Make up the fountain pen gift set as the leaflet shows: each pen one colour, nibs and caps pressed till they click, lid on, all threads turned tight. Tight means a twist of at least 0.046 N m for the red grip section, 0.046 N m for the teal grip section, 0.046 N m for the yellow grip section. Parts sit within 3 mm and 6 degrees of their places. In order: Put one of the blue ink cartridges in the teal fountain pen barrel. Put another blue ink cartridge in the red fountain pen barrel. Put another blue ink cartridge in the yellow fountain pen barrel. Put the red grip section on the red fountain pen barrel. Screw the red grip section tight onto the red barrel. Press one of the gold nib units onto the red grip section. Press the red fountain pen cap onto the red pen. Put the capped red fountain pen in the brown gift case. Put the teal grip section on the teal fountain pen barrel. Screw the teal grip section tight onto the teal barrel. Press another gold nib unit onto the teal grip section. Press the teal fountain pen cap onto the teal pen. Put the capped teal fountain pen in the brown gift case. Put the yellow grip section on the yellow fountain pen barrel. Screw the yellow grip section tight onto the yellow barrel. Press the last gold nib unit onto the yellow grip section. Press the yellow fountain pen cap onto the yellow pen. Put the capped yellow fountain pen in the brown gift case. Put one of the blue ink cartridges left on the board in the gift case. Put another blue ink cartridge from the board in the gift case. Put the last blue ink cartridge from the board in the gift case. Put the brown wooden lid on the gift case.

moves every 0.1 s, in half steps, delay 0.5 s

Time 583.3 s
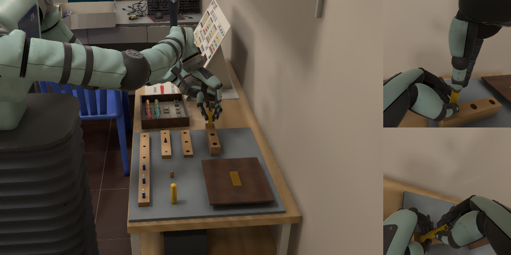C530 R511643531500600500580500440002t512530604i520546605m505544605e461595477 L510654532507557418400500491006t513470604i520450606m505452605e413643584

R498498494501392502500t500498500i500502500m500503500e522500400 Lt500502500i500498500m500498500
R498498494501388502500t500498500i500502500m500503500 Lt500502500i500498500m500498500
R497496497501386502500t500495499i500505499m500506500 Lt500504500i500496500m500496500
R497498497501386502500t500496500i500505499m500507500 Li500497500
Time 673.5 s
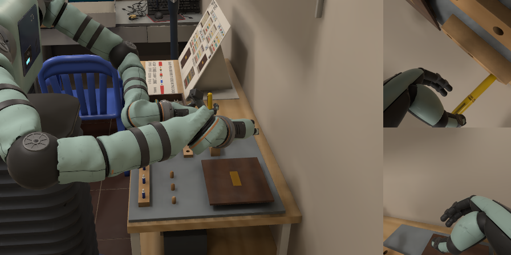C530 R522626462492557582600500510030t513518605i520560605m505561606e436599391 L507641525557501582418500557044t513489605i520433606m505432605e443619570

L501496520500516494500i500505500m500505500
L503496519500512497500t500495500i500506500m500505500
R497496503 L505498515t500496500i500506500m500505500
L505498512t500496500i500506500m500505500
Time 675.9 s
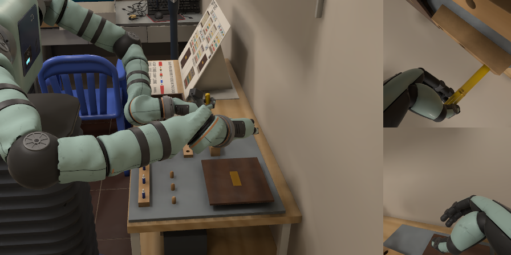C530 R522626462492557582600500510030t513518605i520560605m505561606e436599391 L509641530566497575425502566005t513472605i521455606m505455605e445615579

L497474503
L496468501
L496458501
L494448505497498500500
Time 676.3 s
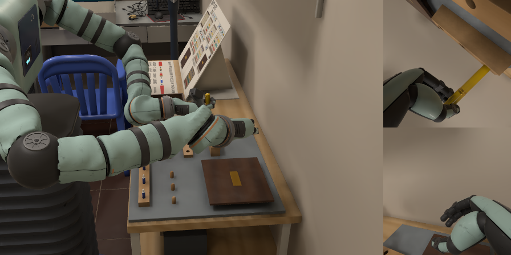C530 R522626462492557582600500510031t513518605i520561605m505561606e436599391 L509640530566498575425502566004t513472604i520455607m505455605e445615580

L483452523480488507500
L470462542462478517500t503486496i497512495e480524525
L460472555450472522500e467540526
R497498500497500500500 L456480562444468524500e455558515
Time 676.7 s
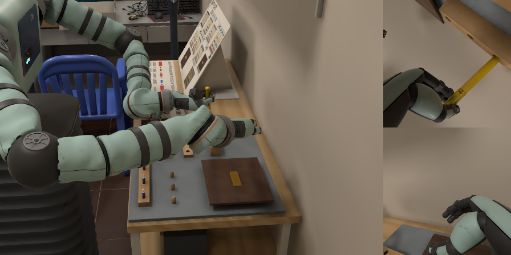C530 R521626462492557582600500510049t513509605i520570605m505570606e436599391 L509633530566498575425502566004t512472604i520455606m505455605e446612581

R501514489486502499500 L454482566443464525500t505487496e447566503
R505532475473504499500 L455486567443464525500
R507548462457508500500 L456498569441464527500
R509562452446510499500 L456512569441464527500
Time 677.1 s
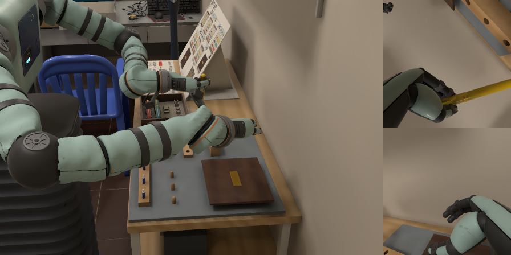C530 R522626462492557582600500510050t513508605i520570605m505571606e436599391 L503626538554525580416508554001t510469604i521456606m505456604e442616587

R510566447443508498500 L455530570443464525500t507487495
R510566450445508500500 L455544570443464525500e442550460
R509558458451508498500 L455550573441466527500
R507550465458506497500 L456554572443466528500
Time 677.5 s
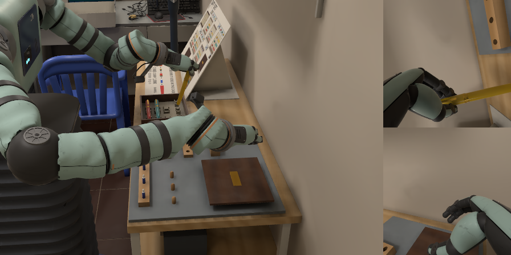C530 R523634457494572569600502506050t513508605i520570605m505571606e437595390 L493625553524568569404507527000t510469604i521456606m505457604e429631585

R505538472466506500500 L458554565448468526500t505488496i496513495m500502499
R503528479474504501500 L465556554457474521500e474514475
R501512492486502499500 L476560534474484512500e463514540
L487560516488492505500e454512582
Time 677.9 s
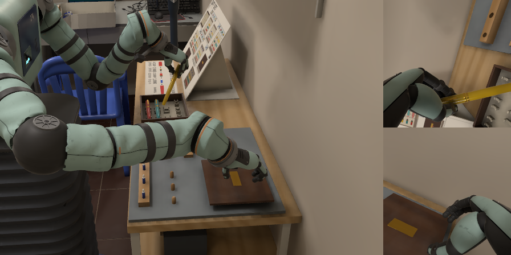C530 R525650444498593536600503499050t513508605i520570605m505571606e440593392 L483635567493594533400492501000t511469603i521455606m505458604e416643576

R497496503 L494552508t506489497m500501500e459504578
L495538504498498501500t506488496i496513494e472500548
L497520500t506487496
Lt506489496i496511495m500501499
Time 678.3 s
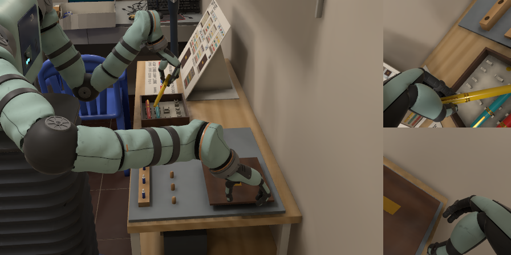C530 R527657439498598518600503495050t513508605i520570605m505571606e442594394 L476648577475597499404475488000t511469603i521455606m505458604e409647572

Lt506491498m500499500
hold
Lt505492498
Lt505493498i497509497
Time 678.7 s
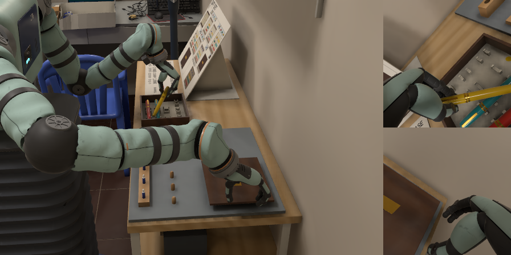C530 R526657439499598517600502495050t513508605i520570605m505571606e442594394 L475657578474596497404474487000t512469604i522456606m505457604e402647583

L497498500t504495498i498508497m500499500
R497498500
L499498498t505493498i497509496m501500500
R497496500 Lt504494498i497507497m500502499
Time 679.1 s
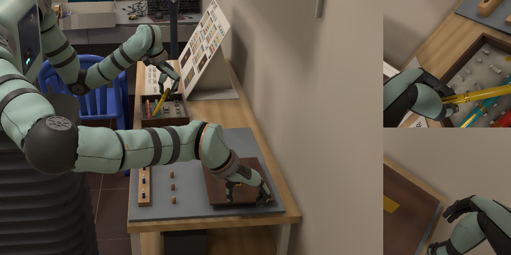C530 R526657439499598517600502495050t513508605i520570605m505571606e442594394 L475657578474596497404474487001t512470604i521456606m505456604e402647583

hold
hold
Lt504493499
L498496501494500500500t504491498i498508497m500502499e502498509
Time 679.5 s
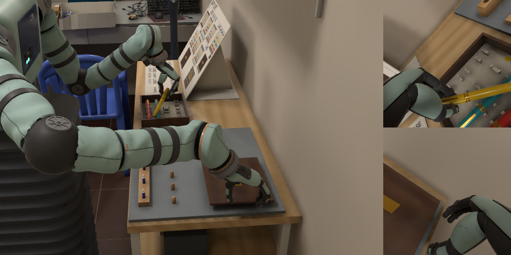C530 R526657439499598517600502495050t513508605i520570605m505571606e442595394 L475657578474596497404474487002t512471604i521456606m505455604e402647583

L497496503486500502500t504490497i498509497e501494523
L497498503480500504500t503492498i498508498m500501500e502492524
L498498504477500504500t503491498i498509497
L498498504477500504500t503493498
